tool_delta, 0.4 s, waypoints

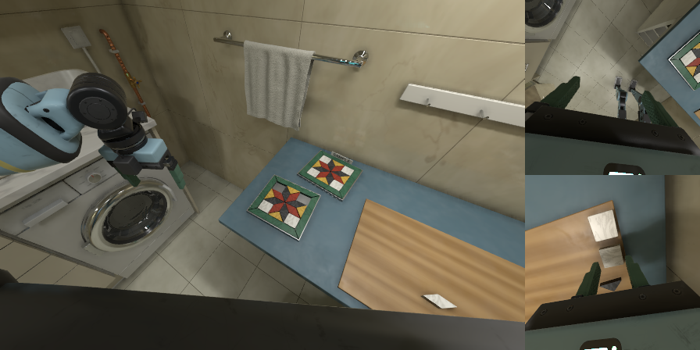R 778 516 20, 0 100 1, 80 1 -60, 45. L -264 342 279, 0 100 0, 100 0 -6, 110. Base. Camera 1353, 0 75 66, 100 0 0

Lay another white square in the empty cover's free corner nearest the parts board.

R500498514499499500508 L500500500 B500500500
